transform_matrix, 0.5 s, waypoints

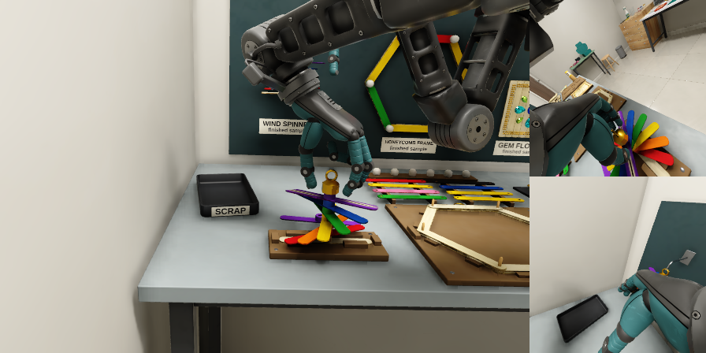R 466 -158 268, 29 26 -92, 67 -74 0, 96, tips 15 -12 123, 21 106 124, 4 106 125, -13 107 122. L 453 74 110, -1 0 -100, 92 -38 -1, 41, tips 15 -19 124, 24 -75 125, 6 -75 125, -10 -40 66. Camera 571 639 300, -3 -95 -31, -100 2 3
right matrix: 0.681 0.673 0.289 0.466 0.620 -0.740 0.262 -0.158 0.390 0.000 -0.921 0.268; gripper: 0.096; thumb: 0.015 -0.012 0.123; index: 0.021 0.106 0.124; middle: 0.004 0.106 0.125; ring: -0.013 0.107 0.122
left matrix: 0.381 0.925 -0.008 0.453 0.925 -0.381 -0.004 0.074 -0.007 -0.006 -1.000 0.110; gripper: 0.041; thumb: 0.015 -0.019 0.124; index: 0.024 -0.075 0.125; middle: 0.006 -0.075 0.125; ring: -0.010 -0.040 0.066

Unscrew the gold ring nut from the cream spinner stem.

right matrix: 0.681 0.673 0.288 0.466 0.620 -0.740 0.262 -0.158 0.390 0.000 -0.921 0.268
left matrix: 0.389 0.921 0.002 0.453 0.921 -0.389 0.005 0.074 0.006 0.000 -1.000 0.109; gripper: 0.019; thumb: 0.015 -0.028 0.124; index: 0.024 -0.066 0.125; middle: 0.006 -0.066 0.125; ring: -0.010 -0.040 0.065
